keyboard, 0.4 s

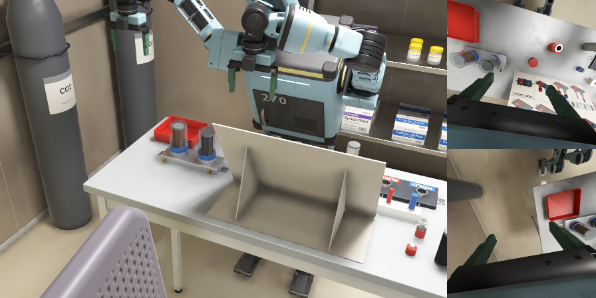R -306 534 1537, 0 100 0, 91 0 -41, 110. L 89 545 1224, 0 100 0, 91 0 -41, 110. Base. Camera 1693, 1 52 86, 100 -2 0

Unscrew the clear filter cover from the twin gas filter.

B 17 -38 0.6
